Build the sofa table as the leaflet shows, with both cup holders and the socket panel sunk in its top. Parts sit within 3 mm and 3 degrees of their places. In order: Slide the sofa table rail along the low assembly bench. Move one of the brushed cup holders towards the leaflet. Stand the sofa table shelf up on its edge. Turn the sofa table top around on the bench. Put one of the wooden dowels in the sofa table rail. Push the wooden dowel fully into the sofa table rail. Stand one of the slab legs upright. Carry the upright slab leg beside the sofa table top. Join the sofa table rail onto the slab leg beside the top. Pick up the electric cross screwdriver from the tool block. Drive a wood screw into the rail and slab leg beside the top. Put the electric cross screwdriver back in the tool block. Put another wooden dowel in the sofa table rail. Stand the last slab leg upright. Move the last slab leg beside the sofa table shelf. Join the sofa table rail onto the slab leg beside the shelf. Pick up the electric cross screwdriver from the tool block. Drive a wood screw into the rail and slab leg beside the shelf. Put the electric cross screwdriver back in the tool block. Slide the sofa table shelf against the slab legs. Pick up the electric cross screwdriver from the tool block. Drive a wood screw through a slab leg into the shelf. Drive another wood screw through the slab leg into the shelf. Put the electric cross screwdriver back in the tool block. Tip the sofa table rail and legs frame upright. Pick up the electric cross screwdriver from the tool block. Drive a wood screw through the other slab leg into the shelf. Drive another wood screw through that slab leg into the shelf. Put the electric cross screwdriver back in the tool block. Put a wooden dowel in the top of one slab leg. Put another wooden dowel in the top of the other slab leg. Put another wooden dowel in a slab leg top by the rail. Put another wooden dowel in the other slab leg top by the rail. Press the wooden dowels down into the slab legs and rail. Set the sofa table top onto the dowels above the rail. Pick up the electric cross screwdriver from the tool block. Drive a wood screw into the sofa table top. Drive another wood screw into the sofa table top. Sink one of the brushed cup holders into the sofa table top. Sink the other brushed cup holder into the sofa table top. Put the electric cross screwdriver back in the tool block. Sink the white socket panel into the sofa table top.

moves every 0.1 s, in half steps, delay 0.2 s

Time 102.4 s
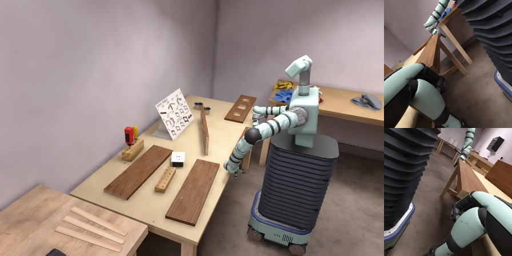C528 R646772751515593466446479419035t513486602i517535554m505533552e712717756 L583773614521596521475526407035t513514602i517466553m505467554e585671560

R492498480m499505506 L505498510i500497502m500496502
R492498480 L506498513i500498504m500497504
R494498481m498505505 Li501499506m500499506
L508496515i501500507m500500508
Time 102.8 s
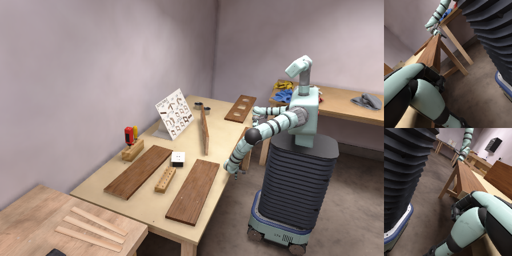C528 R645772750514592465445478420036t513486602i517535554m505534554e712717755 L583773613521595522475527407037t513514602i517464552m505465552e585672559

Rm499503504 Li501499507m500500509
Rm501501504 Lm500500508
Rm502500503 Li500497503m500498504
Rm503499503 Li499497500m499497500
